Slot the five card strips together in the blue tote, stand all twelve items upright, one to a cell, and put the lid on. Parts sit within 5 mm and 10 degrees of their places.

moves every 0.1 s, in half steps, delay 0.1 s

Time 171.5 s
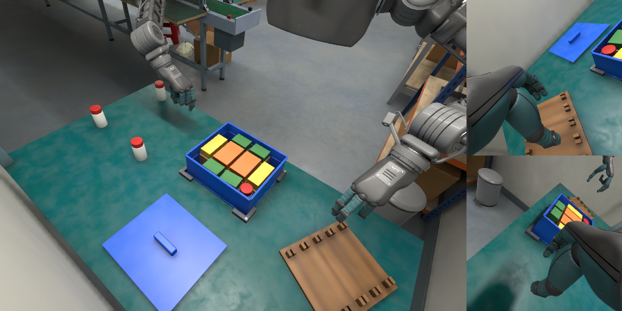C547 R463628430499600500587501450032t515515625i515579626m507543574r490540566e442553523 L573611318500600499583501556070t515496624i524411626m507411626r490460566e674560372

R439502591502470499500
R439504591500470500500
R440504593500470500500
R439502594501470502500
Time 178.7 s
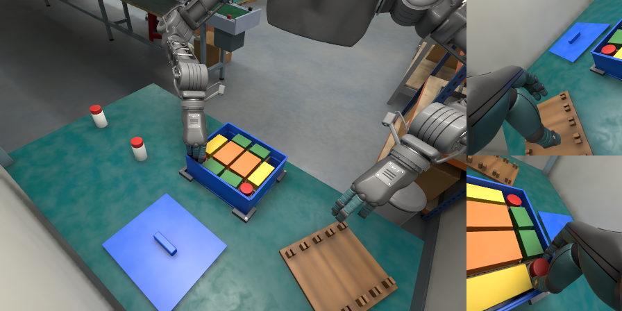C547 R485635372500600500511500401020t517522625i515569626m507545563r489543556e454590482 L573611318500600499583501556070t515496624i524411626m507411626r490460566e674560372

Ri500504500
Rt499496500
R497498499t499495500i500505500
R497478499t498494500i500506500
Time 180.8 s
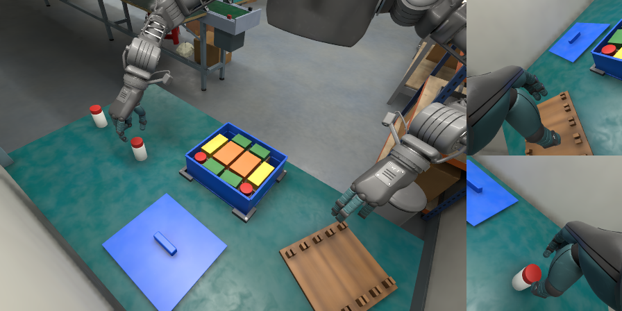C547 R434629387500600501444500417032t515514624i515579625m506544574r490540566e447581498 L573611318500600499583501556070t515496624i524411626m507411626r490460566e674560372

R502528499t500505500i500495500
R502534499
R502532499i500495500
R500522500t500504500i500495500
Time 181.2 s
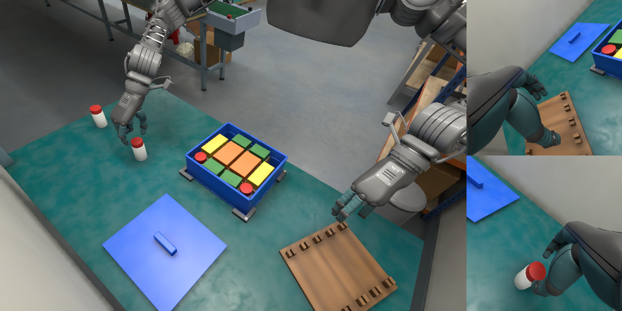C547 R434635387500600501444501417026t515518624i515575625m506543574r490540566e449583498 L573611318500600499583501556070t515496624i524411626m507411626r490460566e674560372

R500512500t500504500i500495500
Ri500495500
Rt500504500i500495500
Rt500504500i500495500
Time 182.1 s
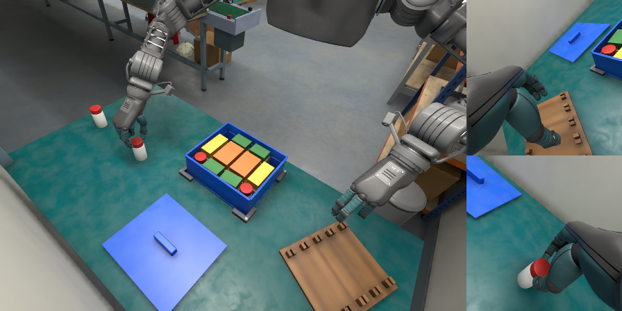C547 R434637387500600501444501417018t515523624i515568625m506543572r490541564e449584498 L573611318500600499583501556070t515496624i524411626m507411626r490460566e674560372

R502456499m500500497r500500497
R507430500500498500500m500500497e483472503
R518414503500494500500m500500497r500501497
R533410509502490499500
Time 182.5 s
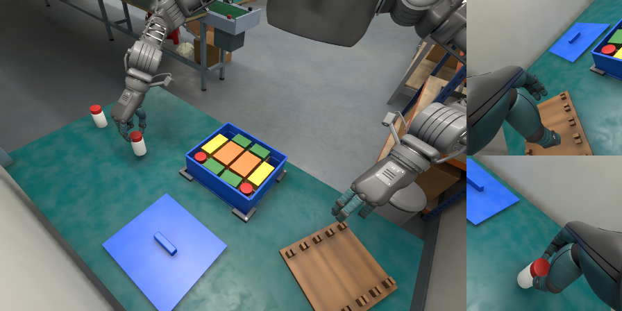C547 R435626387500600500445500417017t515524624i516568625m506544568r490541560e446579499 L573611318500600499583501556070t515496624i524411626m507411626r490460566e674560372

R553418511502486499500i501488497m500500497r500501497
R570432513500480500500
R582450514500476500500m500500497r500501498
R592470518500474500500
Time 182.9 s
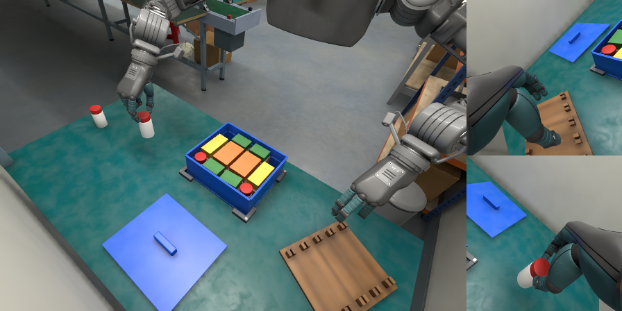C547 R448609389500600501456500410017t515524624i515568625m506544565r490542557e444575500 L573611318500600499583501556070t515496624i524411626m507411626r490460566e674560372

R598484517500474500500m500501498r500501499
R601494518502474499500
R601500518501472497500
R599502519501472497500
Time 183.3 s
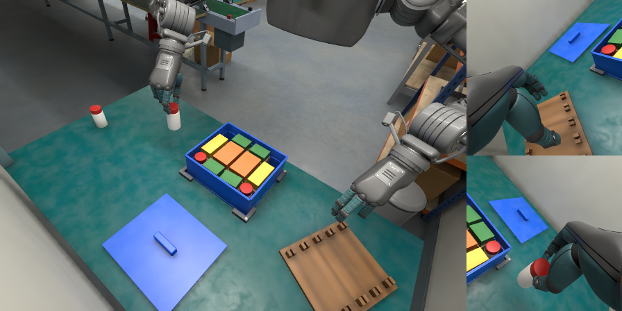C547 R472606394500600501477500403018t515524624i515568625m506545563r490543556e445576500 L573611318500600499583501556070t515496624i524411626m507411626r490460566e674560372

R599500519500472500500
R598500517500472500500
R598502517500472500500
R595506516500474500500
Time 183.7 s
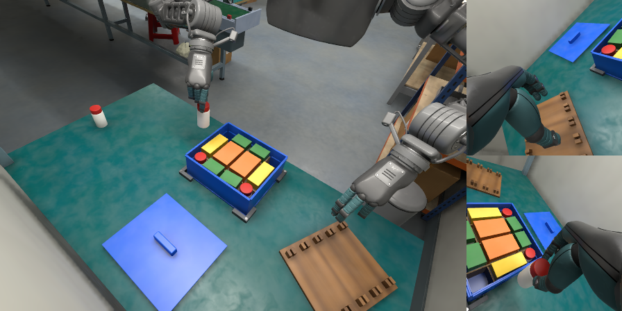C547 R491606397499600500496500400018t515524624i515568625m506545563r490543556e447581497 L573611318500600499583501556070t515496624i524411626m507411626r490460566e674560372

R585512515499476498500
R554526510501484497500e511514491
R525534506
R506522503500498500500
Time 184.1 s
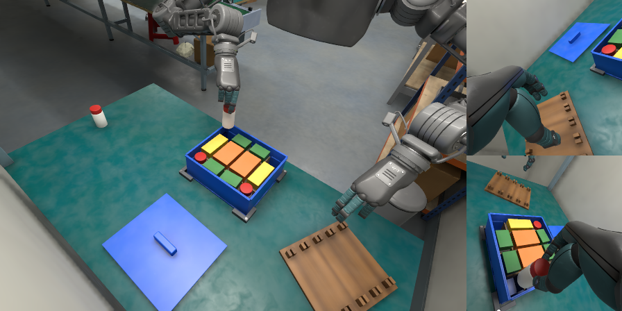C547 R506611400500600501510501401018t515524624i515568625m506545563r490543556e450584494 L573611318500600499583501556070t515496624i524411626m507411626r490460566e674560372

hold
R499500498
hold
hold
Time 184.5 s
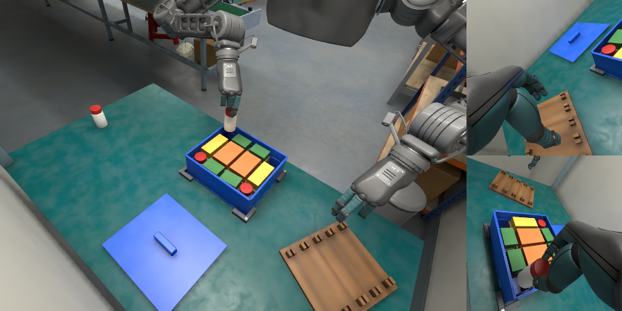C547 R507612400500600500511500401018t515524624i515568625m506545563r490543556e450585494 L573611318500600499583501556070t515496624i524411626m507411626r490460566e674560372

R500500500
R502504499
R501512497
R501524497
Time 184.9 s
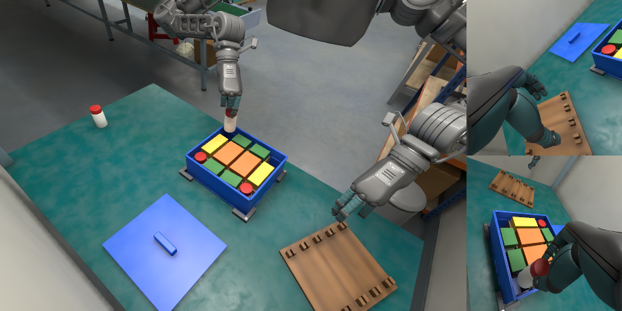C547 R507614400500600500511500401018t515524624i515568625m506545563r490543556e450585495 L573611318500600499583501556070t515496624i524411626m507411626r490460566e674560372

R500534500
R501538502
R500542500
R500546500
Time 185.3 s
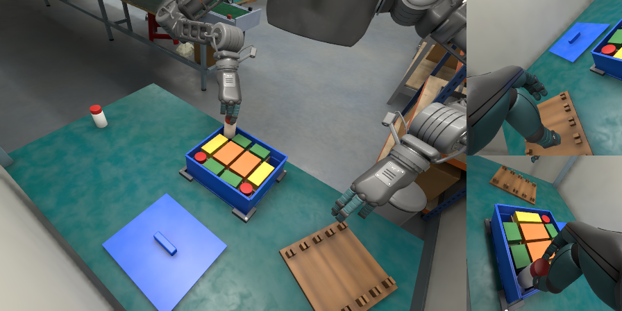C547 R507623400500600500511501401018t515524624i515568625m506545563r490543556e452587497 L573611318500600499583501556070t515496624i524411626m507411626r490460566e674560372

R500546500
R498540501
R500536500
R500530500
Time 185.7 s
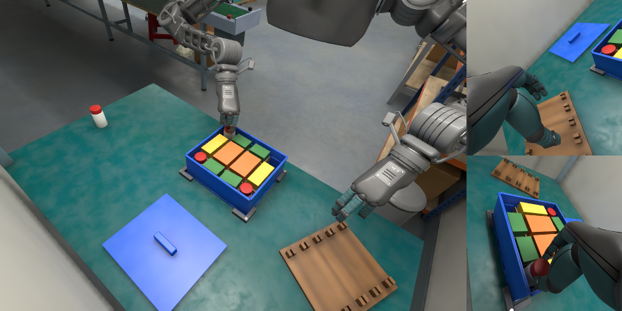C547 R507631400500600500511501401018t515524624i515568625m506545563r490543556e453589499 L573611318500600499583501556070t515496624i524411626m507411626r490460566e674560372

R500522500t500509498i501491498
R500514500t500503500i500497500
R500508500t500499500i500501500
Rt500497500i500503500
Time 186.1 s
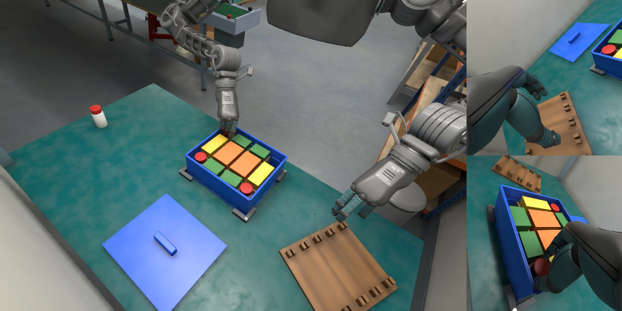C547 R507635400500600500511500401019t515523624i515570626m506545563r490543556e454590500 L573611318500600499583501556070t515496624i524411626m507411626r490460566e674560372

hold
hold
Rt501496500
R499498503
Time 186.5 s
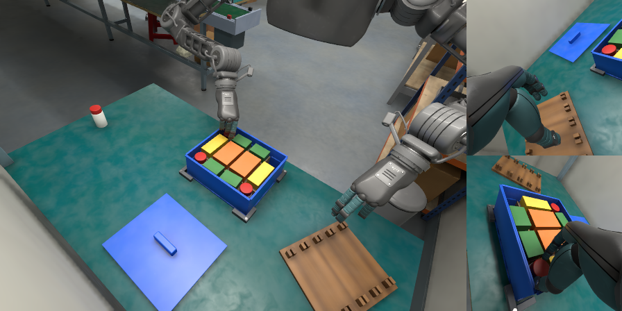C547 R507635400500600500511500401020t515523624i515572625m506545563r490543556e454590500 L573611318500600499583501556070t515496624i524411626m507411626r490460566e674560372

R499482503t501495501
R493464504500502500500t501490501i500505500m500500501r500500501
R463460508500514500500t501488500i500506500m500499506r500498505
R427466514501524502500t500489500i500506500m500498507r500497506
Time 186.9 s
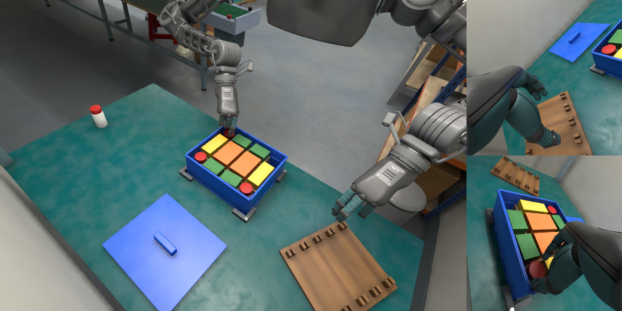C547 R501628401500600500504500400032t516513624i515577626m506544566r490542559e452587501 L573611318500600499583501556070t515496624i524411626m507411626r490460566e674560372

R407482519500532500500t499498500m500499507r500498507
R399496522500534500500t499503500m500500506r500499505e475448549
R396502521500536500500
R395502522500536500500r500500502
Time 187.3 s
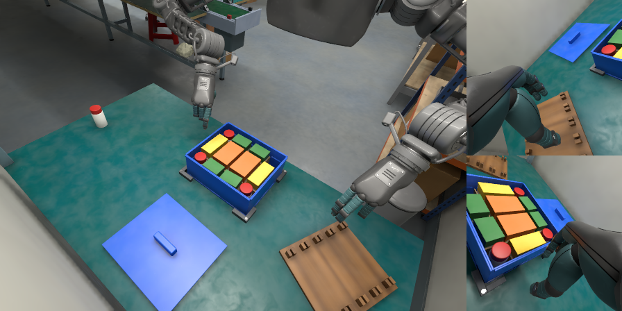C547 R482627405500600501481501402032t515513624i515579626m506543573r490540565e447577511 L573611318500600499583501556070t515496624i524411626m507411626r490460566e674560372

R395502522500536500500
R395504522500536500500t500501500m500500501
R396502521500536500500
R396502521501536502500
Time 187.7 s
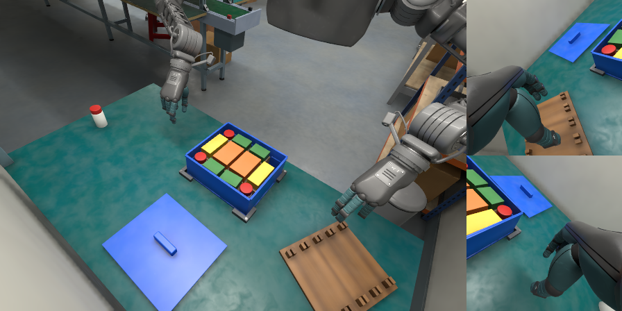C547 R459627410500600501455501411032t515514624i515579626m506543574r490540566e445567519 L573611318500600499583501556070t515496624i524411626m507411626r490460566e674560372

R396502521501536502500
R396502521500536500500
R395502522500536500500
R395504522500536500500
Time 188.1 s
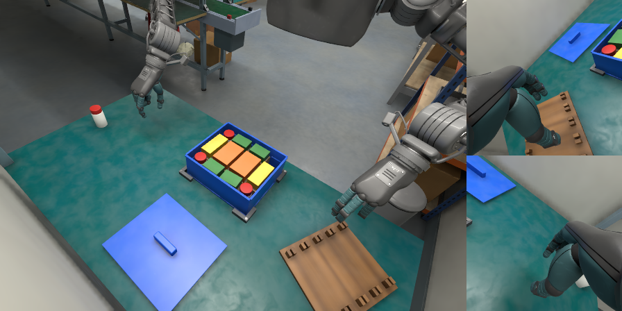C547 R436628415501600501433501426031t515515624i515579626m506543574r490540566e444561522 L573611318500600499583501556070t515496624i524411626m507411626r490460566e674560372

R397504523500536500500
R397502523501534502500
R396502521499534503500e498502492
R396502521498536501500e497506488
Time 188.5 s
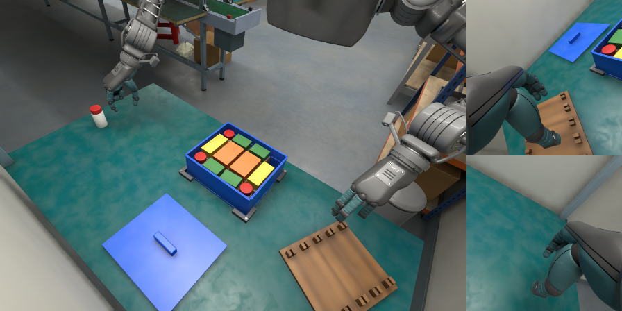C547 R413628420500600501415501447031t515515624i515579626m506543574r490540566e443560522 L573611318500600499583501556070t515496624i524411626m507411626r490460566e674560372

R398502520500536500500e498516480
R403502520501534502500e499520478
R423502515501526502500
R447500512500518500500
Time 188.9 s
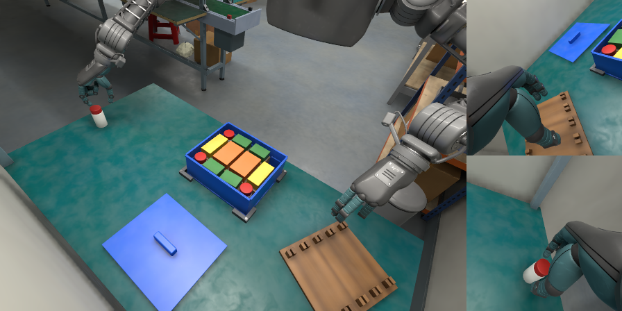C547 R393629424501600501405501469031t515515624i515579626m506543574r490540566e443564517 L573611318500600499583501556070t515496624i524411626m507411626r490460566e674560372

R474500506500510500500
hold
R500502500
hold
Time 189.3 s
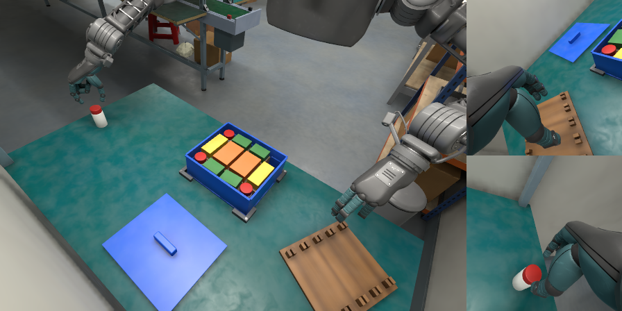C547 R389629424501600501404501473031t515515624i515579626m506543574r490540566e443565516 L573611318500600499583501556070t515496624i524411626m507411626r490460566e674560372

R500502500
R500514500
R500528500t500505500i500495500
R502536499
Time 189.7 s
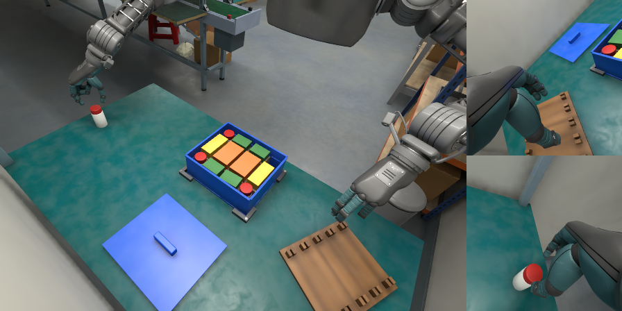C547 R389632424501600501404501473030t515516624i515578626m506543574r490540566e443566516 L573611318500600499583501556070t515496624i524411626m507411626r490460566e674560372

R500534500i500495500
R500522500t500504500i500495500
R499510498t500504500i500494500
Rt500504500i500494500
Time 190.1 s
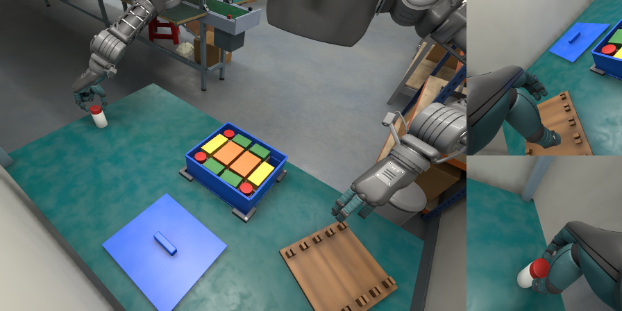C547 R389637424501600501404501473021t515521624i515571626m506543574r490540566e444569515 L573611318500600499583501556070t515496624i524411626m507411626r490460566e674560372

R500500500t500504500i500494500
Rt500501500i500498500
Rt500505499i500494498m500500499r500500499
Rt501510498i501490497m500500497r500500497
Rt501512497i502489497
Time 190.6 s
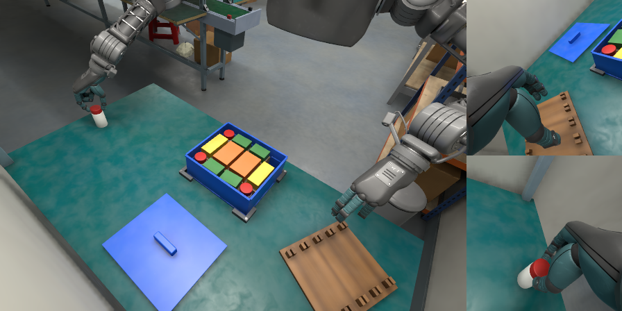C547 R389637424501600501404501473018t515523624i515568625m506543573r490540565e444569515 L573611318500600499583501556070t515496624i524411626m507411626r490460566e674560372

R500496500m500500497r500500497
R500478500i501489497m500500497r500500497
R502454499t501512498m500500497
R507426496500498500500m500500497r500500497
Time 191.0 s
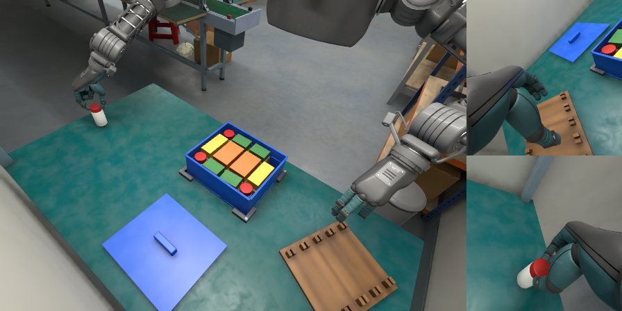C547 R390630424501600501404501473017t515523624i515568625m506543569r490540561e443567516 L573611318500600499583501556070t515496624i524411626m507411626r490460566e674560372

R519406493500494500500
R543408486500488500500m500500497r500501497
R564420479500484500500
R583444472500478500500m500500497r500501498
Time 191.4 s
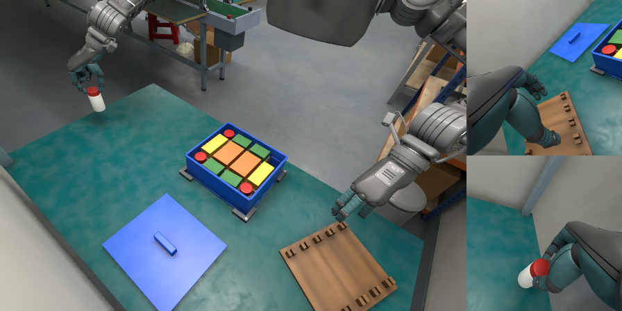C547 R398613421500600501406500465017t515523624i515568625m506543566r490541558e442559519 L573611318500600499583501556070t515496624i524411626m507411626r490460566e674560372

R594464466500474500500
R602486464502472499500
R603498463502472499500m500501499r500501499
R604504465499474498500
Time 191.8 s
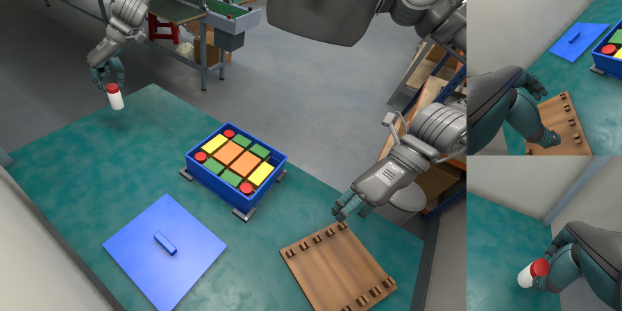C547 R423609413500600501417500445018t515523624i515568625m506544564r490542556e442560518 L573611318500600499583501556070t515496624i524411626m507411626r490460566e674560372

R603502466499474498500e501522481
R603502466500472500500
R603502463500472500500
R603504463501472497500
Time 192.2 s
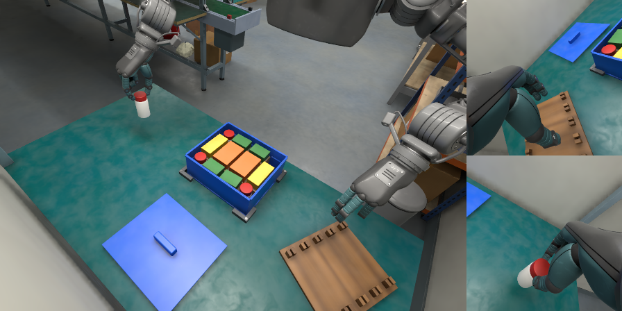C547 R446610405500600501430501429018t515523624i515568625m506544563r490542556e442567513 L573611318500600499583501556070t515496624i524411626m507411626r490460566e674560372

R603504463501472497500
R602502464500472500500
R602502464500472500500
R604502465499472498500
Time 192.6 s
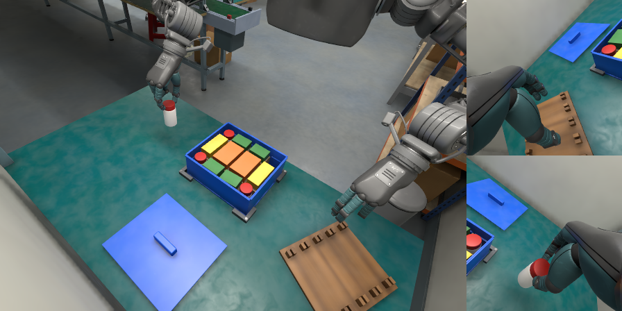C547 R465610398500600501444501417018t515523624i515568625m506544563r490542556e445577502 L573611318500600499583501556070t515496624i524411626m507411626r490460566e674560372

R604502465499472498500e519536441
R604504465500472500500e522534434
R602502464500472500500e525534432
R602502464500474500500t500512497m500501499r500501500e529532430
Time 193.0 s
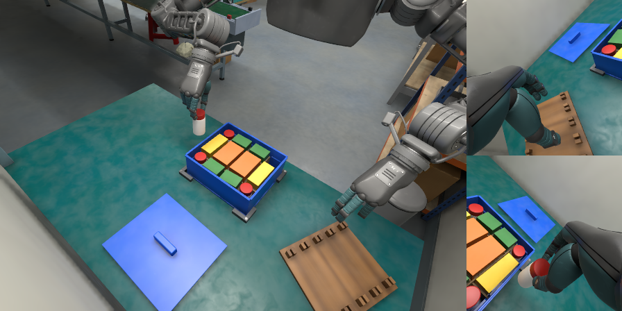C547 R488611390500600501463501407018t515523624i515568625m506544563r490542556e450585488 L573611318500600499583501556070t515496624i524411626m507411626r490460566e674560372

R603502463499474498500
R604502465499472498500
R603502466500472500500
R603504466500472500500
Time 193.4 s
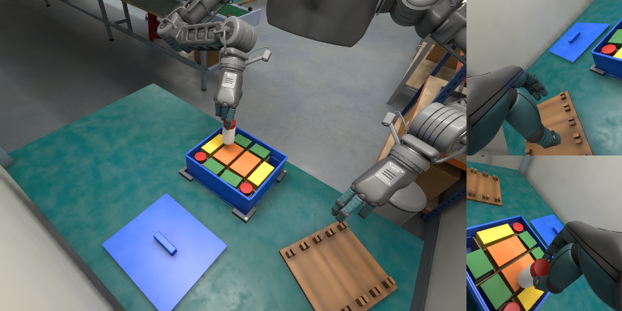C547 R511611383500600501483501401018t515523624i515568625m506545562r490543556e458591472 L573611318500600499583501556070t515496624i524411626m507411626r490460566e674560372

R603502463500472500500
R602502464499472498500
R598502466499474498500e544502437
R580502474500480500500
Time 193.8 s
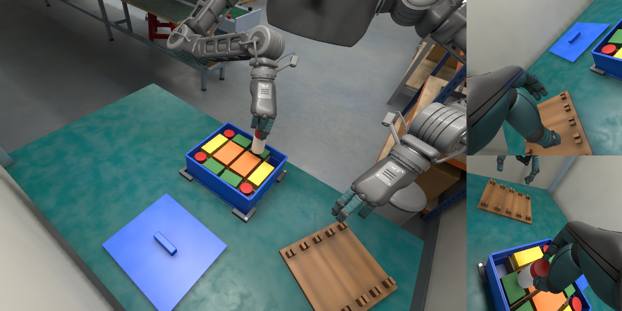C547 R533612375500600501504501400018t515523624i515568625m506545562r490543556e469593457 L573611318500600499583501556070t515496624i524411626m507411626r490460566e674560372

R554500482500486500500
R527500491499492498500
hold
hold
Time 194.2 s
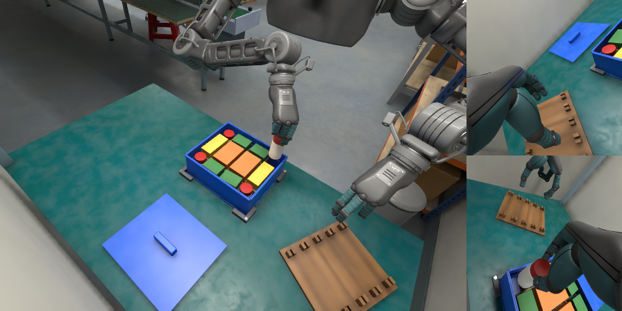C547 R541612372500600501511501401018t515523624i515568625m506545562r490543556e473593453 L573611318500600499583501556070t515496624i524411626m507411626r490460566e674560372

hold
R501506497503500501500
R501514497
R502524499
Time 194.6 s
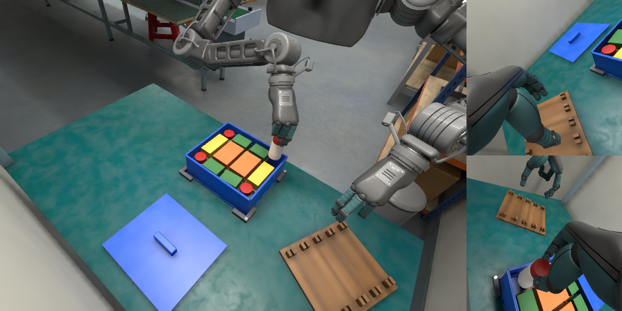C547 R541614372500600502511502401018t515523624i515568625m506545562r490543556e473593453 L573611318500600499583501556070t515496624i524411626m507411626r490460566e674560372

R500534500502500499500
R500540500
R500542500
R500544500
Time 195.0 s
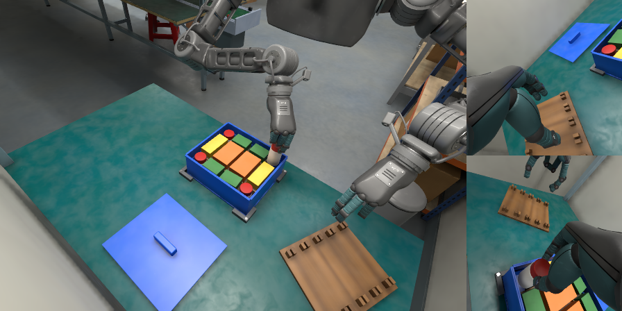C547 R541622372500600503511503401018t515523624i515568625m506545562r490543556e473596456 L573611318500600499583501556070t515496624i524411626m507411626r490460566e674560372

R498546501
R498542501
R500536500
R500530500
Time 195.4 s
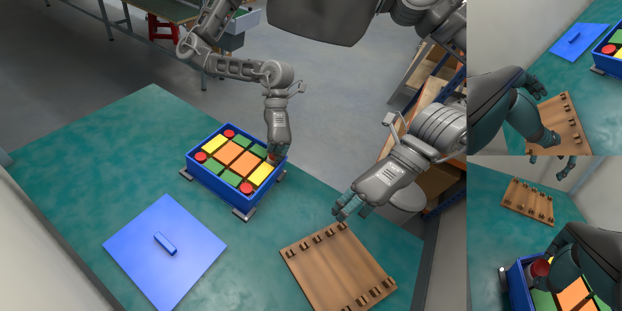C547 R541631372500600503511503401018t515523624i515568625m506545562r490543556e474598459 L573611318500600499583501556070t515496624i524411626m507411626r490460566e674560372

R500524500t501509498i502491498
R500514500t500503500i500497500
R500508500t500499500i500501500
Rt500497500i500503500
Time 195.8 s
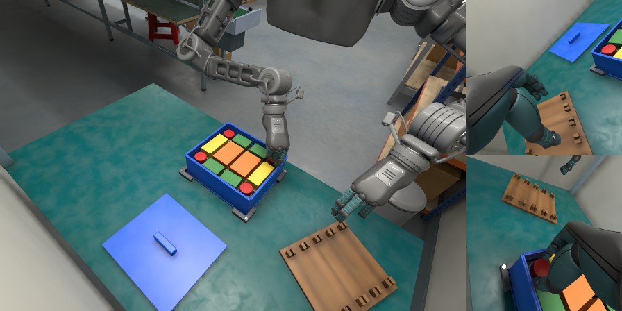C547 R541634372500600502511502401020t514522624i515568625m506545562r490543556e475599460 L573611318500600499583501556070t515496624i524411626m507411626r490460566e674560372

R500504500i500504500
hold
Rt500499500
Ri500505500
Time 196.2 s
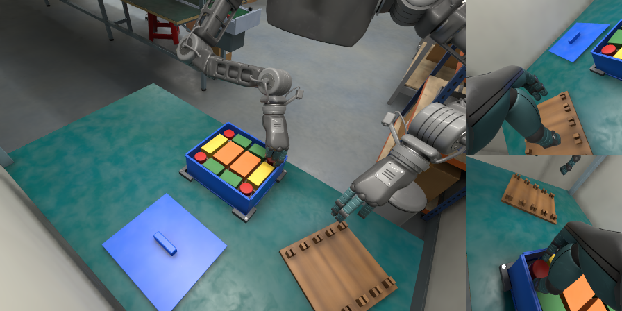C547 R541634372500600502511502401021t514521624i515568625m506545562r490543556e474599460 L573611318500600499583501556070t515496624i524411626m507411626r490460566e674560372

R502500499
R502490499t500498500i500506500e496492493
R502476499i499506501e496488489
R500460500t501500500e496488486
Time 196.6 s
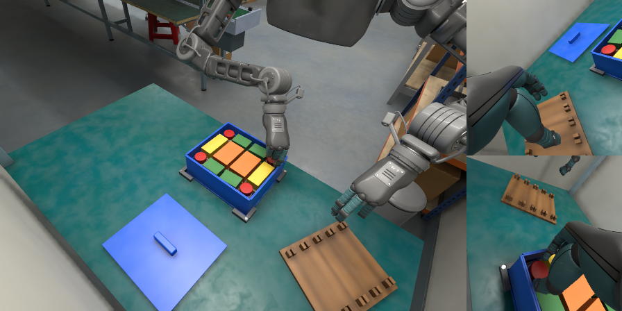C547 R541632372500600502511502401025t514519624i515573625m506545562r490543556e474598459 L573611318500600499583501556070t515496624i524411626m507411626r490460566e674560372

R500452500t500501500i500501500m500499503r500499503e495488484
R500458500t500501500i500499500m500498507r500499505
R500470500i501499500m500498508r500499505
R501484502m500499507r500499505
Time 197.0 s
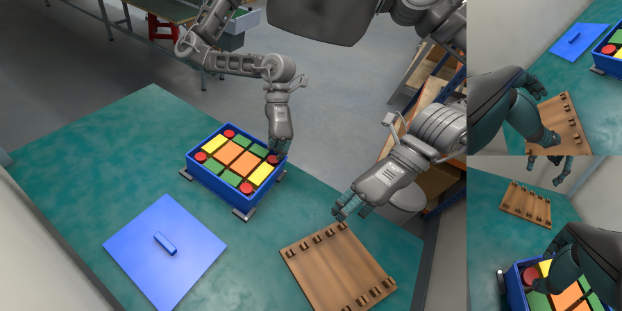C547 R541623372500600502511502401024t515520624i514574625m506543569r490542560e473596456 L573611318500600499583501556070t515496624i524411626m507411626r490460566e674560372

Rm500500505r500499505
Rm500501503r500499504
hold
Rr500499501 B500500499
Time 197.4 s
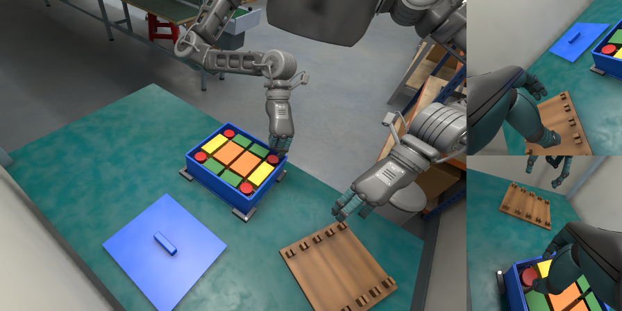C547 R541623372500600503511503401024t515520624i515574625m506543574r490541565e473596456 L573611318500600499583501556070t515496624i524411626m507411626r490460566e674560372

Rm500500501 B500500491
B500500477
B500500461
B500500448
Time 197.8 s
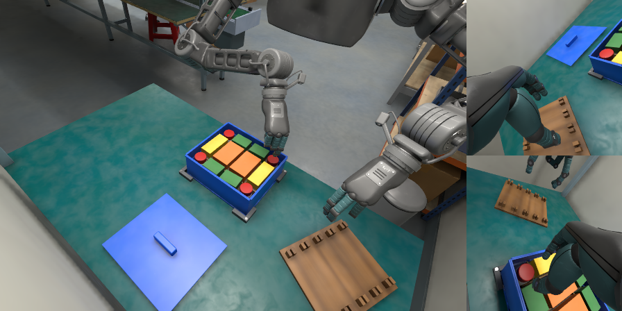C547 R534623375500600503504503400024t515520624i515574625m506543574r490540566e472596463 L563611319500600499586501551070t515496624i524411626m507411626r490460566e668560366

B500500438
B500500432
B500500430
B500500432
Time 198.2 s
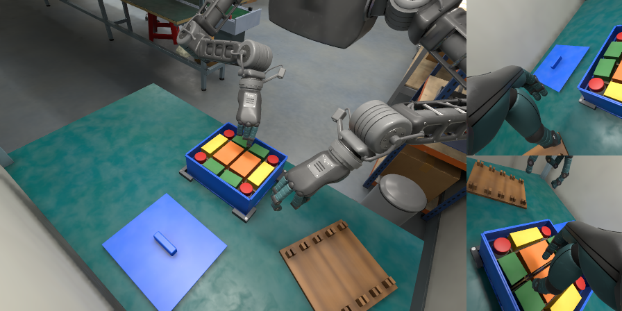C547 R516623385501600502484502401024t515520624i515574625m506543574r490540566e472596483 L532611324500600499595501532070t515496624i524411626m507411626r490460566e644560349

B500500437
B500500445
B500500457
B500500471
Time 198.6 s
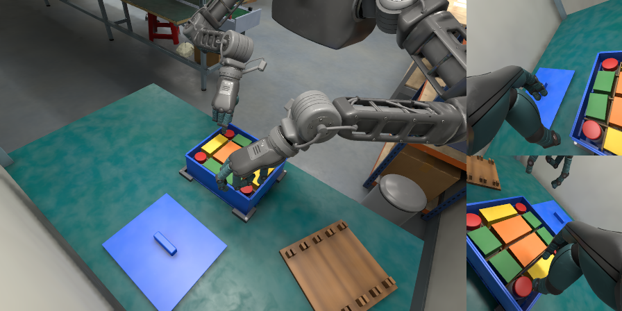C547 R502623396501600502468502405024t515520624i515574625m506543574r490540566e476596501 L508611334500600499599501516070t515496624i524411626m507411626r490460566e623560339

B500500487
hold
hold
R497482501t501490500i500509500 L485506490500492500500t500490500i500509500m499509500 B500500499
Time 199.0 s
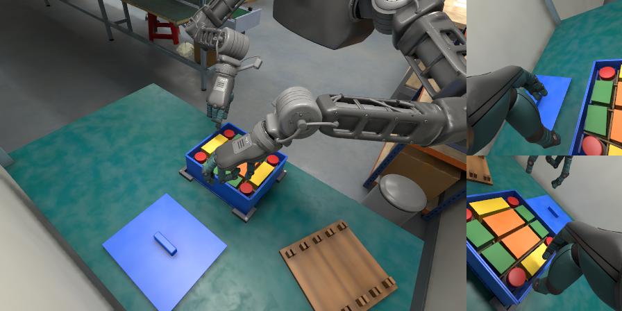C547 R500623398501600502466503406024t515520624i515574625m506543574r490540566e477596503 L505611335499600499599501514070t515496624i524411626m507411626r490460566e620560338

R491464503t501484500i500515500 L464512478500480500500t500488500i500511500m499512500
R465454513t500486500 L439518465500468500500t500488500i500511500m500512499
R441456524 L425522451500458500500t500490500i500505500m500506499
R423472533500502500500 L415524447500454500500t500497500i500506500m500506500
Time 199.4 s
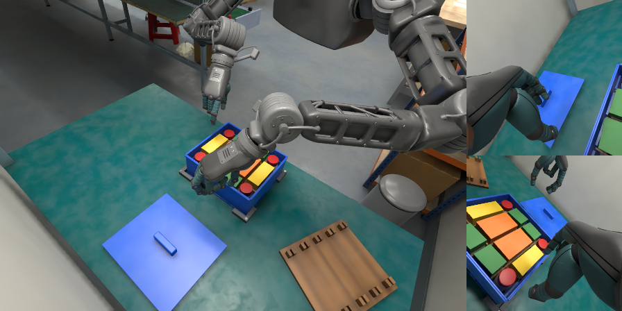C547 R493614401501600502465502406046t515505624i515588626m506543574r490540566e473592505 L493615328500600500594500535044t515482625i524423626m506424625r490460566e607568339

R413490538 L414526446500452500500t500498500m500504500
R410500539 L415528444497452501500i500502500m500501500
R408502538499502502500 L418534446497454501500t500491499i500505499m500504499r500500498
R408500538 L429550455499460502500t500498500i500502500m500502500r500501500e405514531
